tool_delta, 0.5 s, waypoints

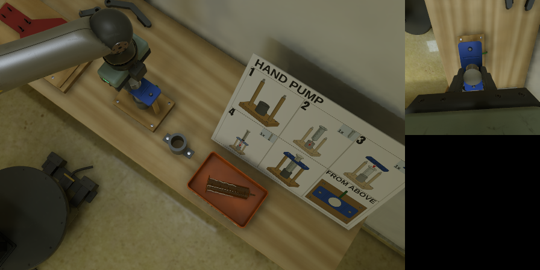R -160 847 337, 0 100 0, 58 0 81, 34. Camera 1027, 0 97 24, 100 0 0

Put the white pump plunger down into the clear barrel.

R500500502500500500536
